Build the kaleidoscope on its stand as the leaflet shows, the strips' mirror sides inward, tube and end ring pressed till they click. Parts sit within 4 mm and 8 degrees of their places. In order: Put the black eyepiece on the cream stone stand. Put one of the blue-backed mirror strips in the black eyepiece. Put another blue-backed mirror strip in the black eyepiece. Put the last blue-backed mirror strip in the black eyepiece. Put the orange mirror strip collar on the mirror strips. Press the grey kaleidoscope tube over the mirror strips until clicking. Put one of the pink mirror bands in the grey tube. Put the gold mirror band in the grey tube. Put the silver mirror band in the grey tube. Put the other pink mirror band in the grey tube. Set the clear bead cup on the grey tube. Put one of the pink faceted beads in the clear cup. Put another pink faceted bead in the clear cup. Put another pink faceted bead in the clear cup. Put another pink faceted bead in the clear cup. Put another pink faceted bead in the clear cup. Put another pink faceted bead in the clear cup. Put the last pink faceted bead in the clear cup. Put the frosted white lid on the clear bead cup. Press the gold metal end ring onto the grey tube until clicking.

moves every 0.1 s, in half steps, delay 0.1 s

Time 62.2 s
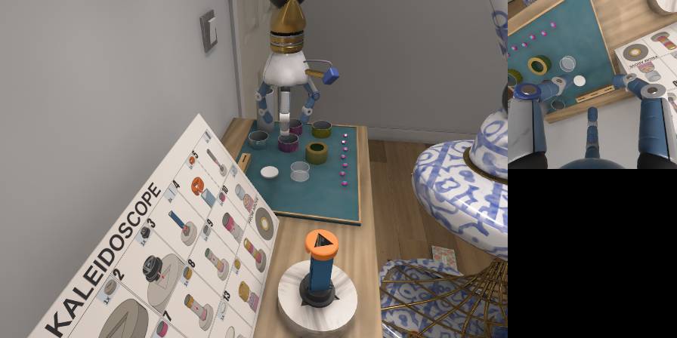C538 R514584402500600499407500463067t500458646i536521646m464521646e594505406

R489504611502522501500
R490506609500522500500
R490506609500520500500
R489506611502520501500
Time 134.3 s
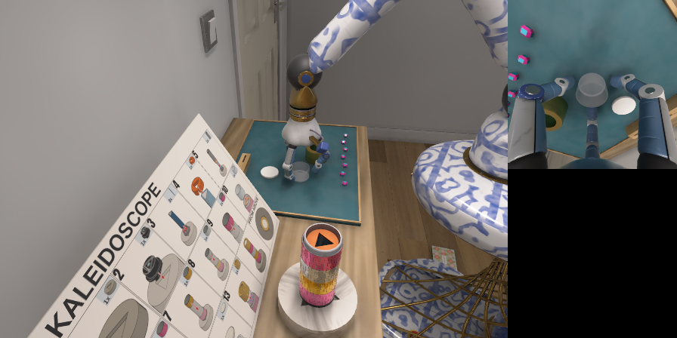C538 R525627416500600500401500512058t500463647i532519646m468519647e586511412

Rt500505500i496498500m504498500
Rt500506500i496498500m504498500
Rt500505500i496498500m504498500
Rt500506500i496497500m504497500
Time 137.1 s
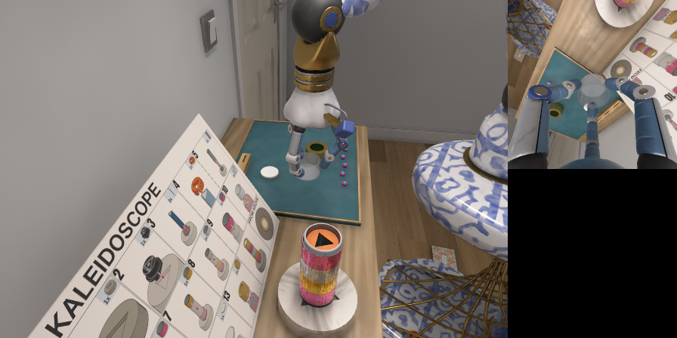C538 R522588369500600501401500513042t500473646i526515646m474515646e596503395

R494446396
R494452396
R494466396
R492484402
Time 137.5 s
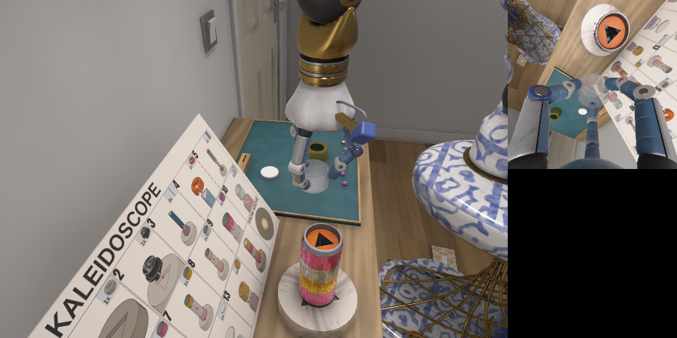C538 R520577348500600501401500513042t500473646i526515646m474515646e593506387

R495512428
R497534461
R498528487
Ri483492493m516492493
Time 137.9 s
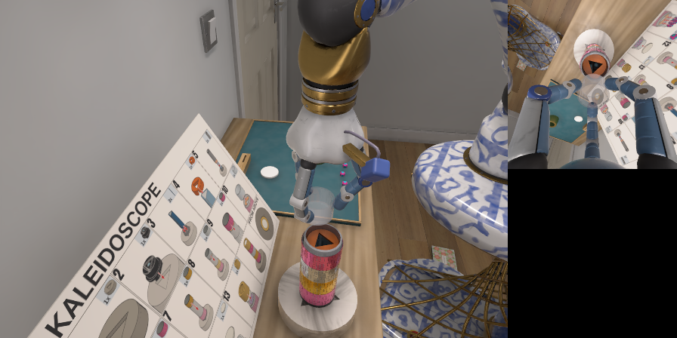C538 R519581335500600501401500513042t500473646i526515646m474515646e588512379

hold
hold
hold
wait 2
R503500492t500511496i484491493m517492493
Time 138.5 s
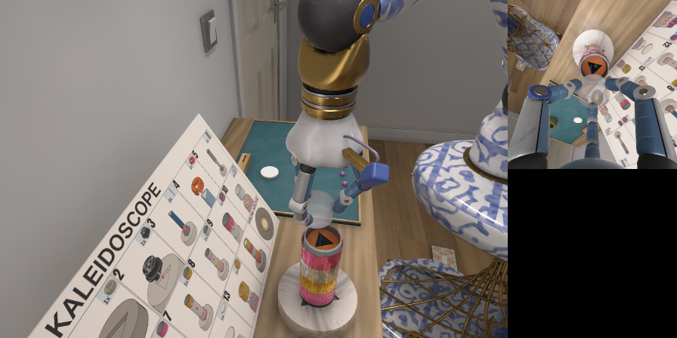C538 R519581335500600500401500513042t500473646i525516646m474515646e587512379

R506500483
R507500479
R507502479
R506506483
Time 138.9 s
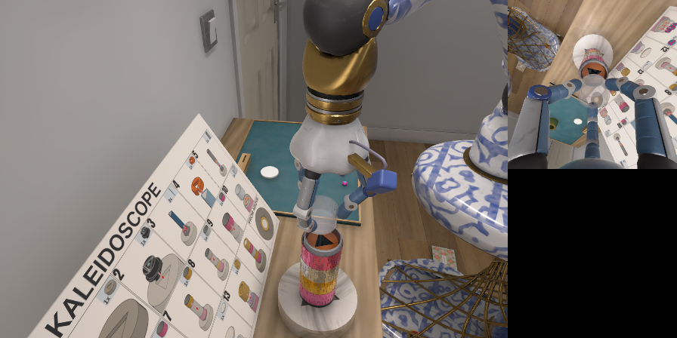C538 R520581331500600500401500513042t500473646i525516646m474515646e587512377

R505510485
R503512491
R501514496
R500516500
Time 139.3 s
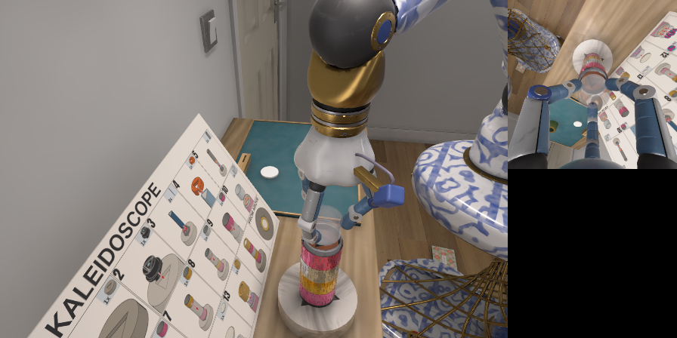C538 R521583329500600500401500513042t500473646i525516646m474515646e587513376

R500516500
R500516500
R500514500
R500510500
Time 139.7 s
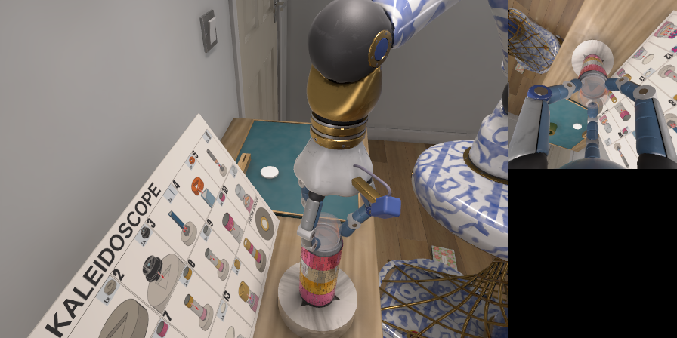C538 R521587329500600500401500513042t500473646i525516646m474515646e587513376

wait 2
R500500500t500506498i492495497m509496497
Rt500499500i499500500m501500500
Ri501500500m499500500
Rt500499500i501501500m499501500
Rt500498500i501501500m499501500
R500498500t500497500i502501500m498501500
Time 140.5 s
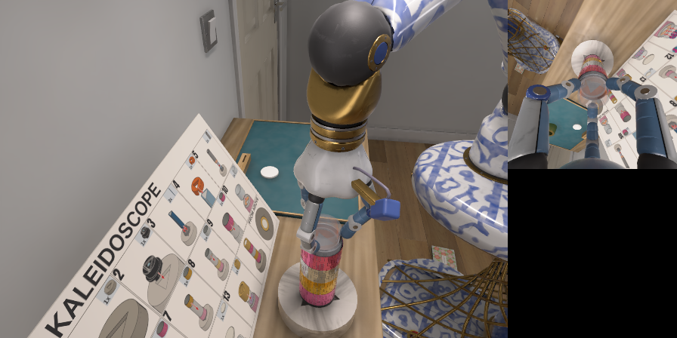C538 R521587329500600500401500513046t500471646i527517646m472516646e587513376

R500486500t500491500i507504500m493504500
R502474501i506503500m494503500
R502470501t500494500m496502500
R500472500i501500500
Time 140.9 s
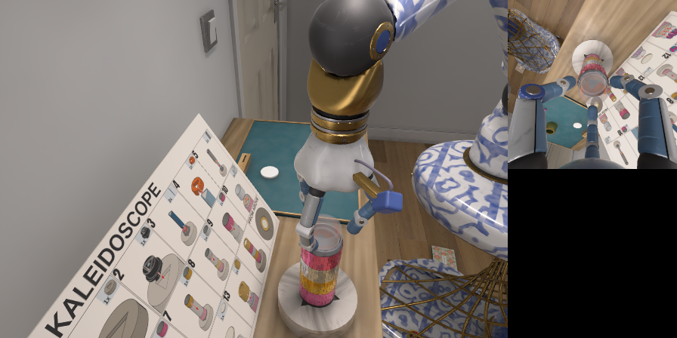C538 R521584329500600500401500513060t500463646i533520646m467520646e587513376

R500484500
hold
hold
hold
R504482512500496500500t500505500i496497500m504497500
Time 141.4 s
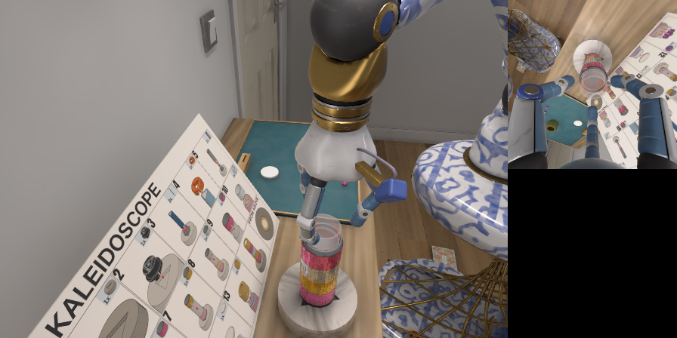C538 R521581329500600500401500513062t500461646i534520646m466520646e587513376

R511466529500492500500t500510500i491494500m509494500
R523474561500488500500t500511500i490494500m510494500
R533496588500484500500t500511500i490494500m510494500
R539514600501480498500t500502500i498499500m502499500
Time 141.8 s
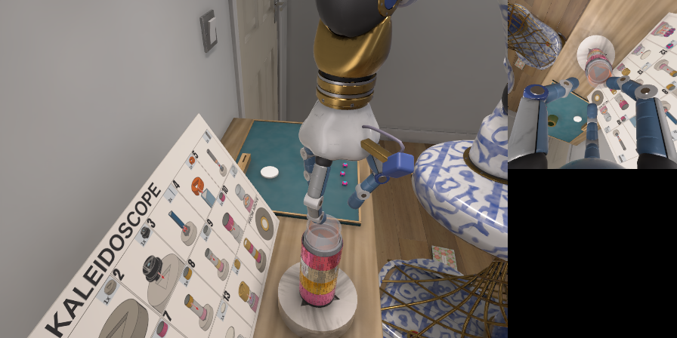C538 R523577335499600500400499507045t500470646i527515646m473515646e591508380

R540524603501478498500t500504499i494497498m506497498
R539532600501476498500t500502500i498499500m502499500
R539536600500474500500t500504501i497498501m503498501
R539536600501474498500t500503501i498499501m502499501
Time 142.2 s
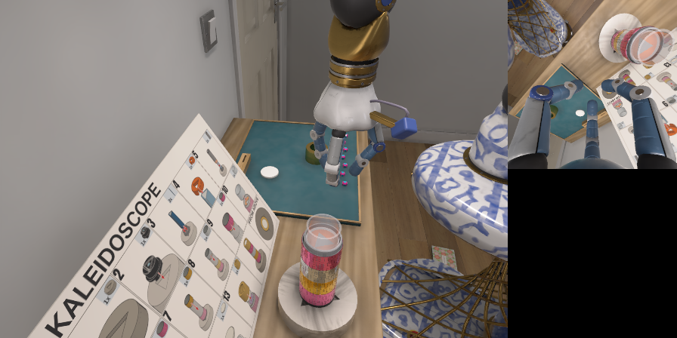C538 R532582356500600500400500492031t500476646i520512645m479512646e603500391

R539536600503476499500t500502499i497498499m503498499
R539538600503476499500t500508497i490494496m511494496
R539540600502474501500t500503499i497498499m503498499
R538546598500474500500t500506498i494496497m506496497
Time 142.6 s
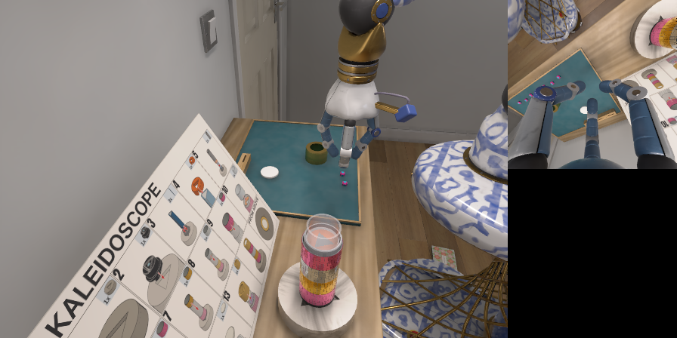C538 R540590377500600500404500473022t500481645i516509645m484509645e613496397

R535554593501476498500t500496502i504503502m496503502
R532566585503476499500m496503502
R529576576503476499500
R522586559502478501500i502501501
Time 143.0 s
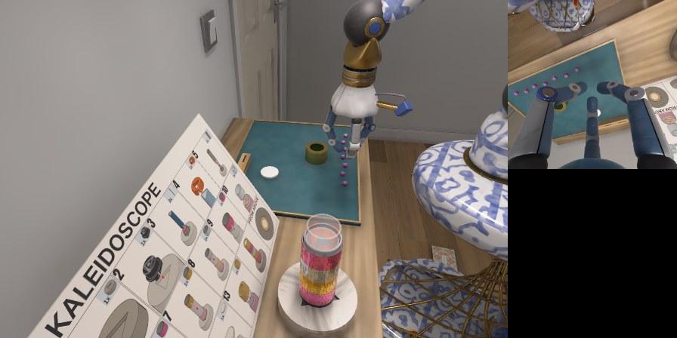C538 R548601396500600499410500456021t500481646i516509645m484509646e616495401

R515590541502480501500
R509578524502486501500
R505558510502490501500
R503532503500494500500
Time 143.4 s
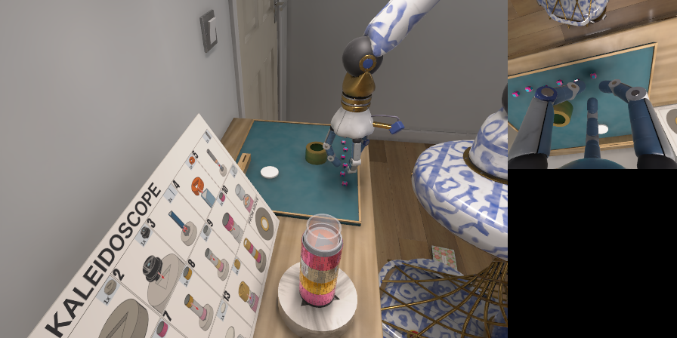C538 R551619406500600500417500444025t500479647i517510646m483510646e608498406

hold
hold
R499498497
hold
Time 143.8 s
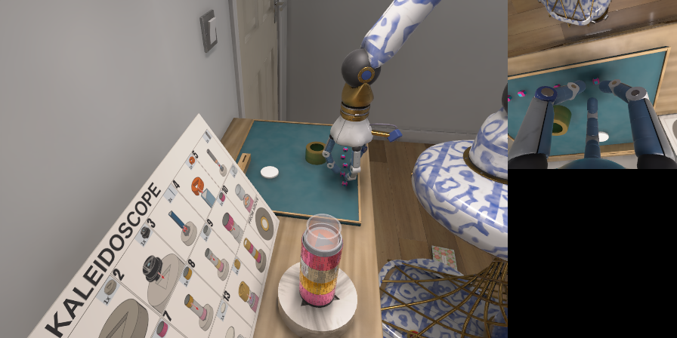C538 R552623406500600500419500441025t500479647i517510646m483510646e605499407

hold
hold
hold
R499512496
R500524489
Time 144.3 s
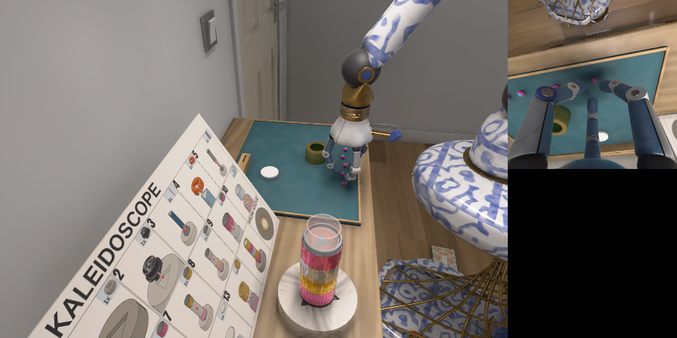C538 R552623406500600500419500442025t500479647i517510646m483510646e605499407

R499528491
R501526496
R502524501
R500522500
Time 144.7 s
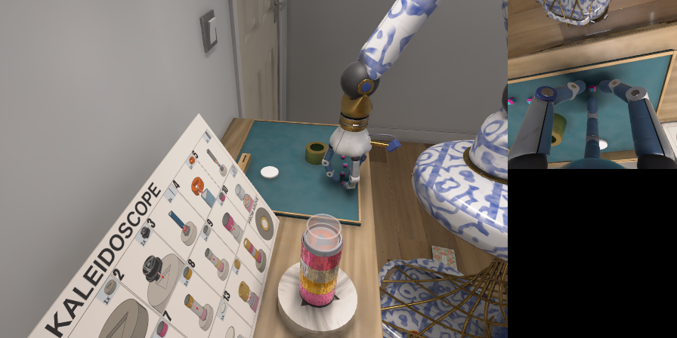C538 R552629405500600500419500441025t500479647i517510646m483510646e601501407

R500512500
hold
hold
R500504500t500504500i496498500m503498500
R500500500
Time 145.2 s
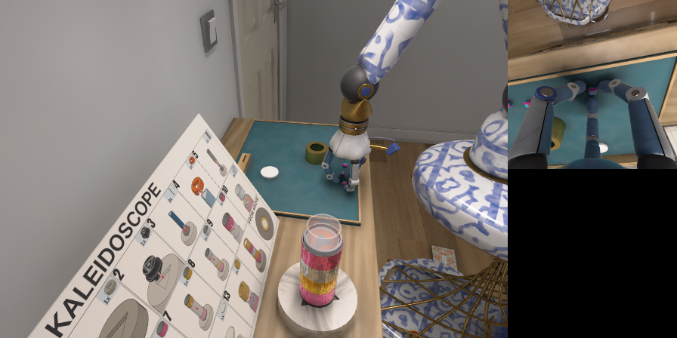C538 R552631405500600500419500441024t500480646i517510646m483510646e599502407

Rt500505500m504498500
Rt500505500i496498500m504498500
Rt500504500i496498500m504498500
Rt500505500i496498500m504498500
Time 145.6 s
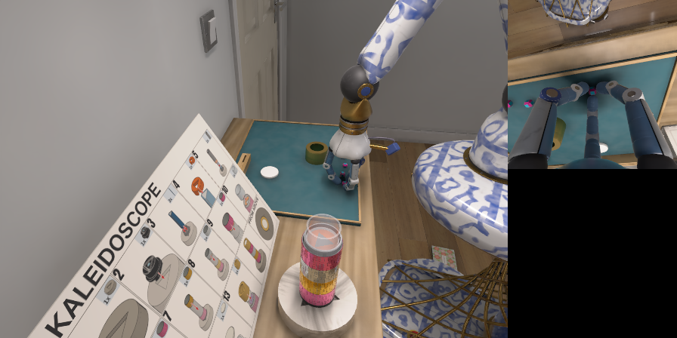C538 R552631405500600500419500441014t500486646i513508646m487508646e599502407

Rt500505500i496497500m504497500
Rt500501499i498499499m502499499
Rt500504497i494496496m506496496
Rt500507496i490494494m510494494
Rt500508496i490494494m510494494
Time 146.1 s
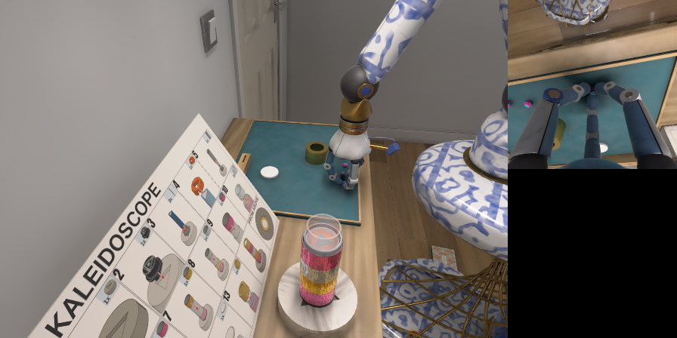C538 R551631405500600500419500441009t500487646i511506646m489506646e599502407

hold
hold
R500486500
R499470497
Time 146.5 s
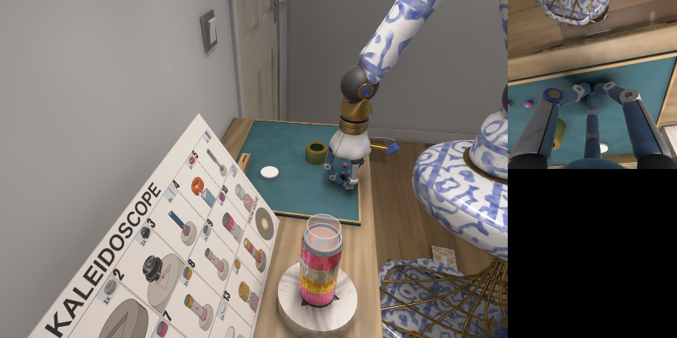C538 R552630405500600500419500441008t500488646i510506646m490506646e599502407

R495450485
R486438472
R476430453
R470428441
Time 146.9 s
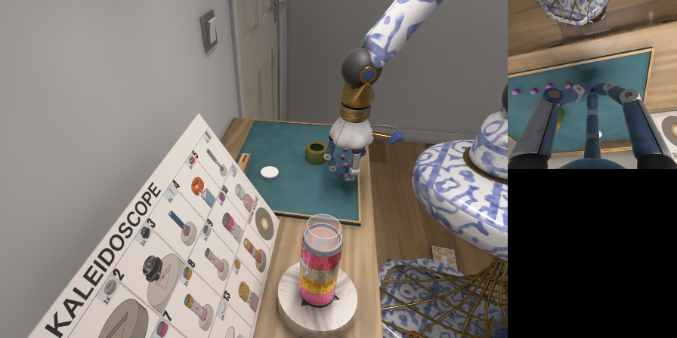C538 R550620401500600500419500442008t500488646i510506646m490506646e605499405

R466430429
R463434424
R460438420
R458440420
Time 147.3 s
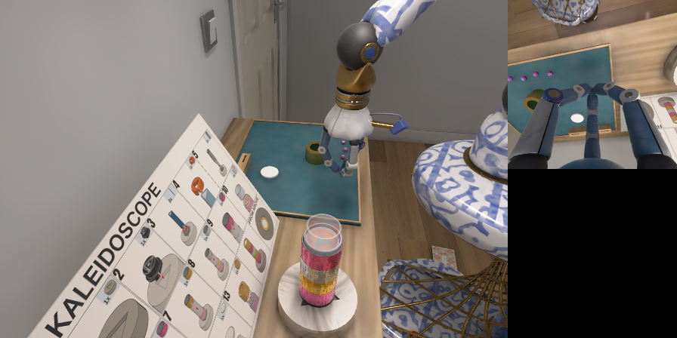C538 R542605386500600500419500442008t500488646i510506646m490506646e609497400

R458442420
R461442418
R461442418
R459442418
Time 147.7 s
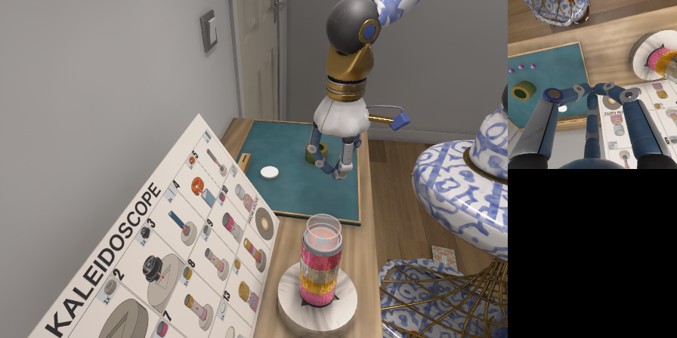C538 R534593369500600500419501442008t500488646i510506646m490506646e605499396

R459442418
R459444418
R459448418
R457454417
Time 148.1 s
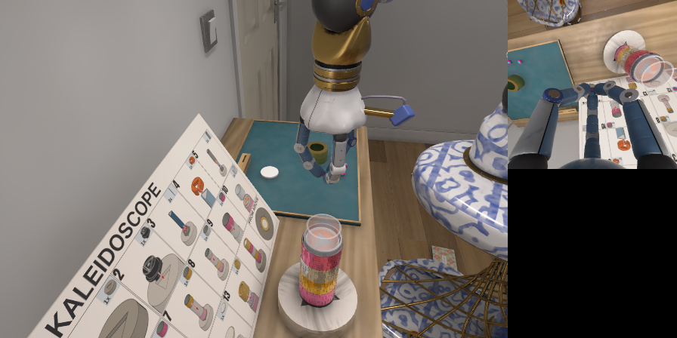C538 R525580352500600500419501442008t500488646i510506646m490506646e597503391

R457468417
R460488420
R471514443
R483532471
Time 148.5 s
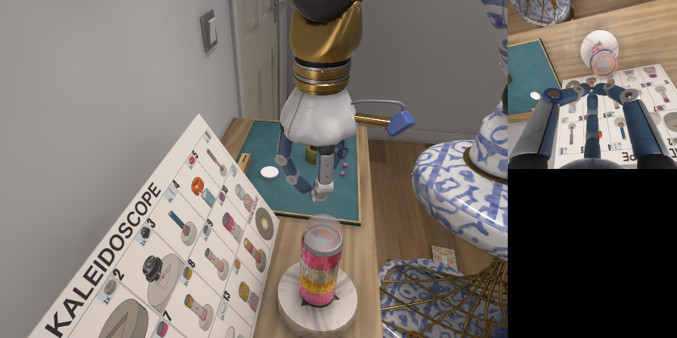C538 R517575335501600500419501442008t500488646i510506646m490506646e586513381

R493526491
hold
Rt500508496i492494495m508494495
hold
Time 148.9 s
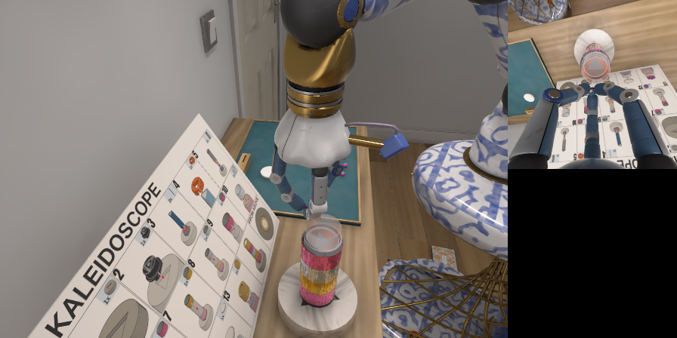C538 R515579333500600500419500442008t500488646i510506646m490506646e583516378

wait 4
R510500491
R522502480
R528504474
R528504476
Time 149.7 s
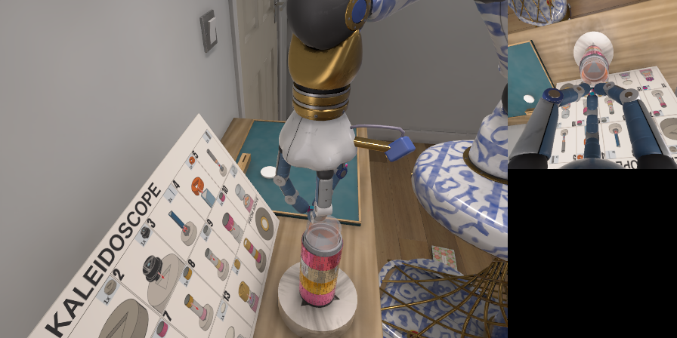C538 R517579331500600500419500442008t500488646i510506646m490506646e584515378

R522510480
R516516484
R510512491
hold
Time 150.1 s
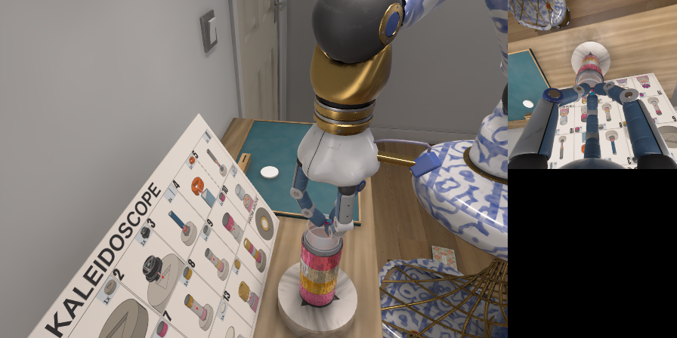C538 R522582327500600500419500442008t500488646i510506646m490506646e586514376

hold
hold
Rt500504498i496497498m504497498
Rt500499500i499500500m501500500
Ri501500500m499500500
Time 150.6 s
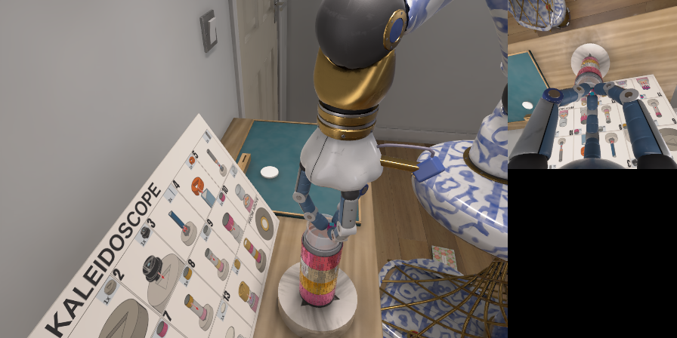C538 R522582326500600500419500442008t500488646i510506646m490506646e586514376

Rt500499500i501501500m499501500
Rt500498500i502501500m498501500
Rt500497500i502501500m498501500
Rt500495500i505503500m495503500
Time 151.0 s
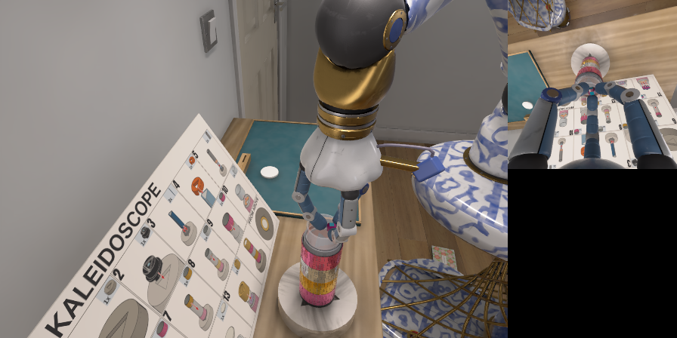C538 R522582326500600500419500442012t500485646i512507646m488507646e586514376

hold
Rt500497500i504502500
hold
Rm499501500
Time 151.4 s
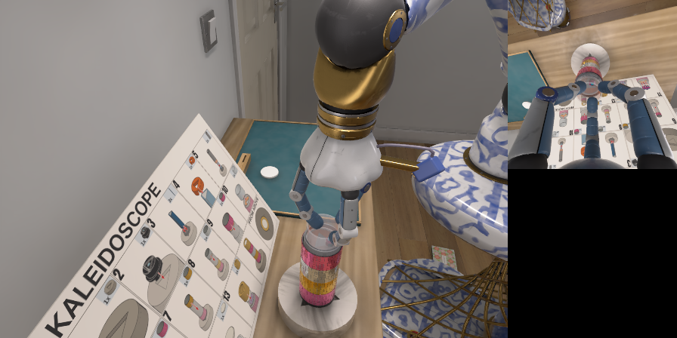C538 R522582326500600500419500442022t500480647i516510646m483510646e586514376

hold
hold
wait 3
R502480507
R506462519
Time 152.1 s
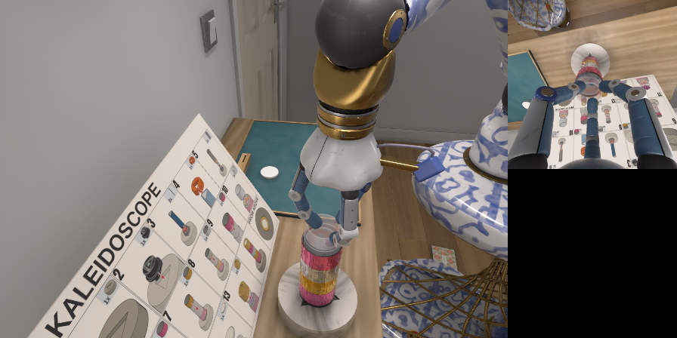C538 R522582326500600500419500442024t500480647i517510646m483510646e586514376

R519470549
R528492578500502500500
R532512598
R533526600501504498500
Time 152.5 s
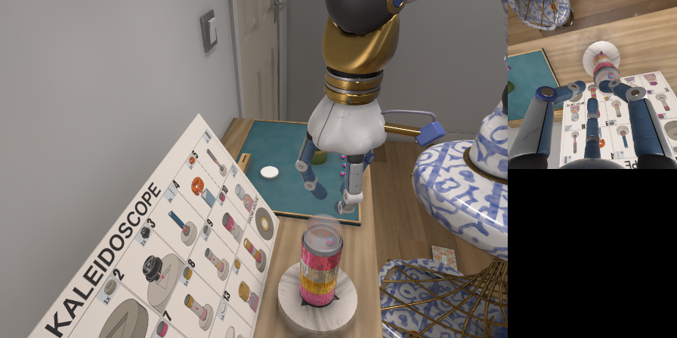C538 R526578338499600500418499442024t500480647i517510646m483510646e592507383

R532536598
R532540598501502498500
R532540598500502500500
R532540598500504500500
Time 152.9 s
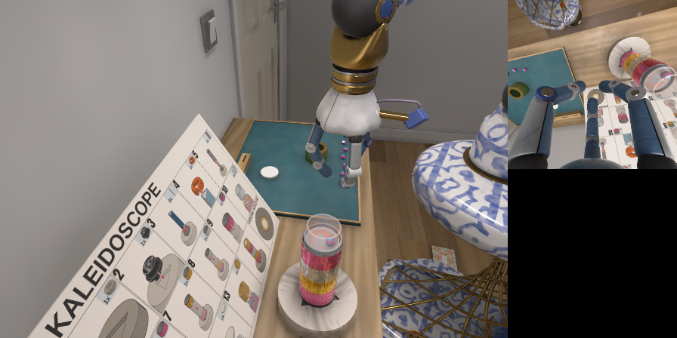C538 R533586359500600500417500444024t500480647i517510646m483510646e602500392

R532542596503504499500
R532542596503504499500
R532542596
R532542598500504500500
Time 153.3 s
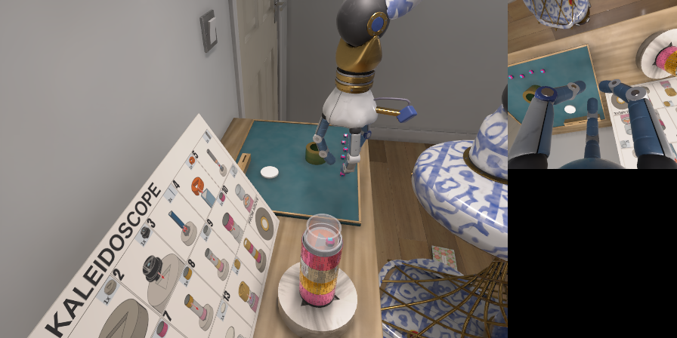C538 R540595379500600500416500446024t500480647i517510646m482510646e610496398

R532544596
R532546596503504499500
R531552593503504499500
R528558588
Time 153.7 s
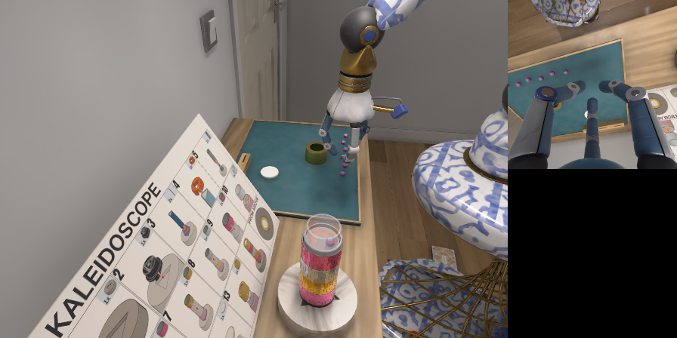C538 R547604399500600500415500448024t500480647i517510646m482510646e614495402

R526566577500502500500
R520570564502502501500
R513562543
R505550521502502501500
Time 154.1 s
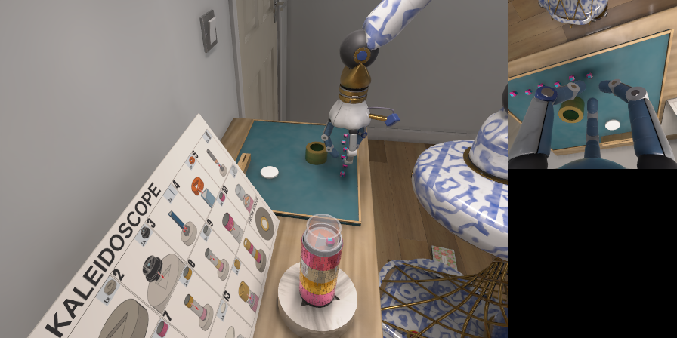C538 R552618414500600500414500449024t500480647i517510646m482510646e610497407

R504528506
R502510501
hold
hold
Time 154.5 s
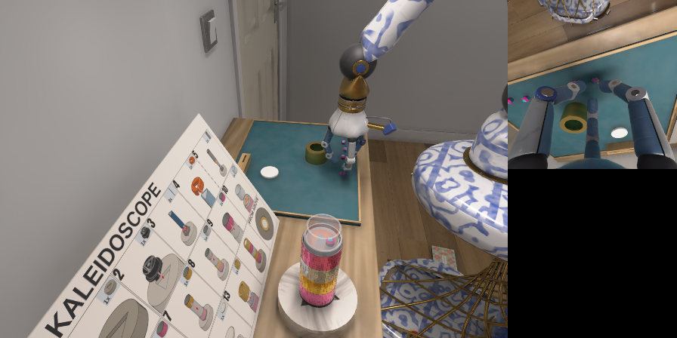C538 R553623416500600500413500450024t500480647i517510646m482510646e605499409

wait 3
R499510496
R499522491
R499528491
R501526496
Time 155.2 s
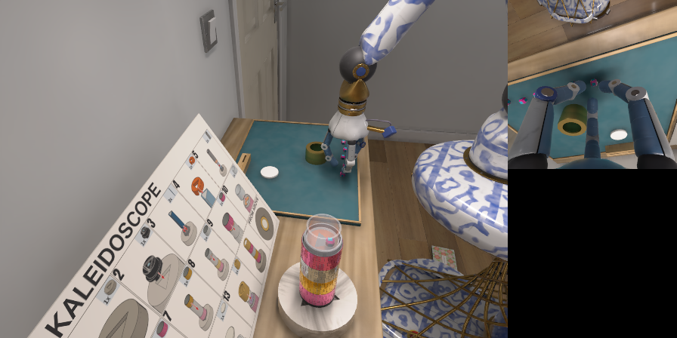C538 R552626415500600500413500450024t500480647i517510646m482510646e604500409

R503524499
R500520500
R500512500
hold
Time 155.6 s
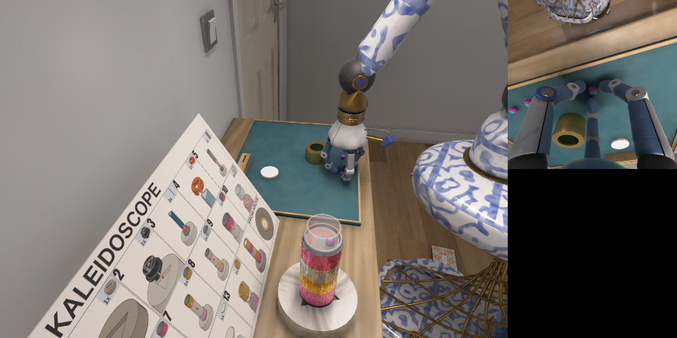C538 R552631414500600500413500450024t500480646i517510646m483510646e600502410

hold
R500502500t500504500i497498500m503498500
R500500500
R498500499t500504500i496498500m503498500
Rt500504500i496498500m504498500
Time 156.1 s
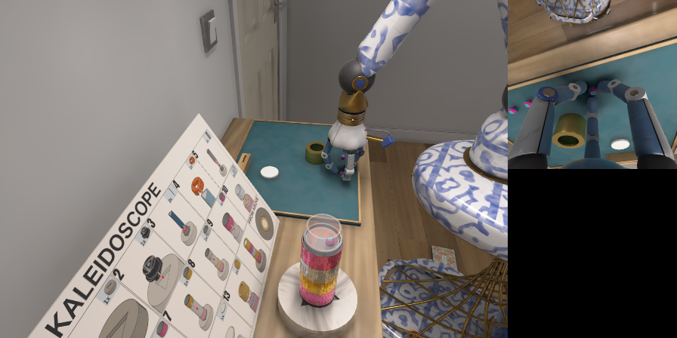C538 R553631414500600500413500450020t500483646i516509646m484509646e600502410

Rt500504500m504498500
Rt500504500i496498500m504498500
Rt500504500i496498500m504497500
Rt500499500i501500500m502499500
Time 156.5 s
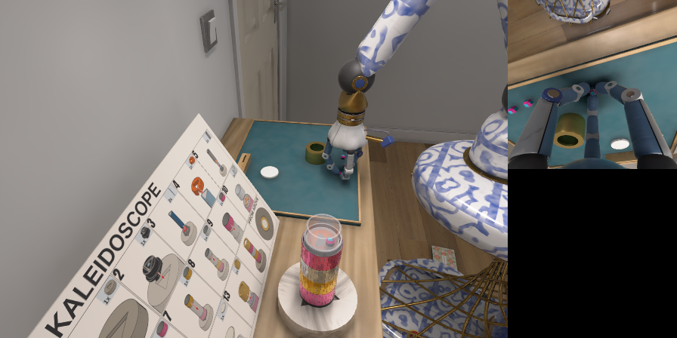C538 R552631414500600500413500450011t500487647i512507647m488507647e600502410

Rt500502499i496498498m504498498
Rt500506496i492495495m508495495
Rt500509496i489494494m510494494
hold
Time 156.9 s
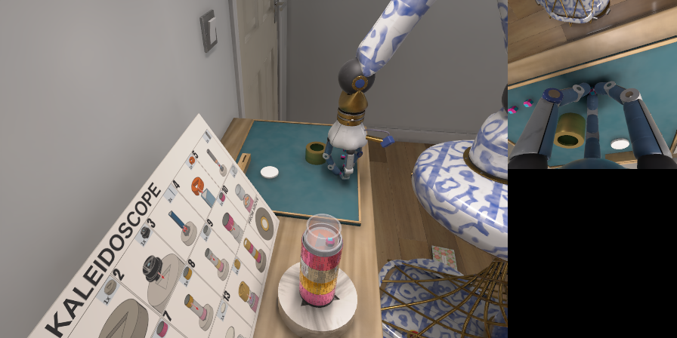C538 R552631414500600500413500450009t500488646i511506646m490506646e600502410

hold
R500484500
R499466496
R494446481
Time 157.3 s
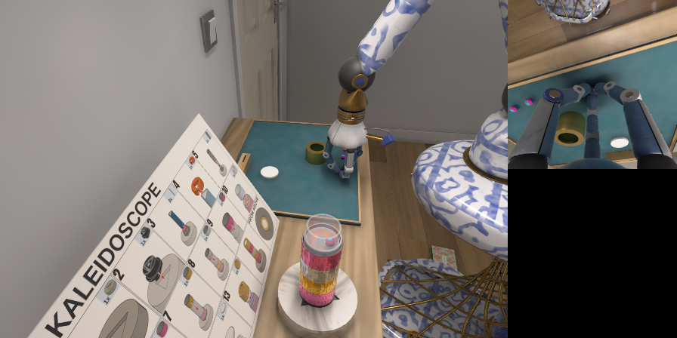C538 R552629414500600500413500450008t500488646i511506646m490506646e601501410

R485434465
R473426444
R466426429
R463430419
